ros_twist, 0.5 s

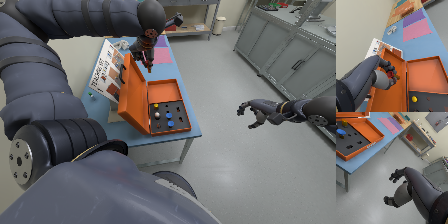R 503 -115 143, 0 1 -100, 71 70 0, 52, tips 15 13 124, 24 81 125, 6 80 126, -10 40 66, -22 39 59. L 453 348 271, 7 2 -100, -39 -92 -5, 7, tips 15 -35 124, 24 -57 125, 7 -57 125, -10 -43 56, -22 -42 51. Base. Head 32 54. Camera 112 39 552, 50 30 -81, 52 -85 0

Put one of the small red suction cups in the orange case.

right_twist: {linear: {x: 0.000, y: 0.000, z: 0.000}, angular: {x: 0.00, y: 0.00, z: 0.00}}
right_gripper: {position: 0.052}
right_thumb: {thumb_x: 0.000, thumb_y: 0.000, thumb_z: 0.000}
right_index: {index_x: 0.000, index_y: 0.000, index_z: 0.000}
right_middle: {middle_x: 0.000, middle_y: 0.000, middle_z: 0.000}
right_ring: {ring_x: 0.000, ring_y: 0.000, ring_z: 0.000}
right_little: {little_x: 0.000, little_y: 0.000, little_z: 0.000}
left_twist: {linear: {x: -0.024, y: -0.132, z: -0.172}, angular: {x: 0.03, y: 0.11, z: 0.15}}
left_gripper: {position: 0.000}
left_thumb: {thumb_x: 0.000, thumb_y: 0.010, thumb_z: 0.002}
left_index: {index_x: 0.000, index_y: -0.007, index_z: 0.001}
left_middle: {middle_x: 0.000, middle_y: -0.007, middle_z: 0.002}
left_ring: {ring_x: 0.000, ring_y: 0.003, ring_z: 0.008}
left_little: {little_x: 0.001, little_y: 0.002, little_z: 0.004}
cmd_vel: {linear: {x: 0.000, y: 0.000}, angular: {z: 0.000}}
head: {pan: 0.00, tilt: 0.00}
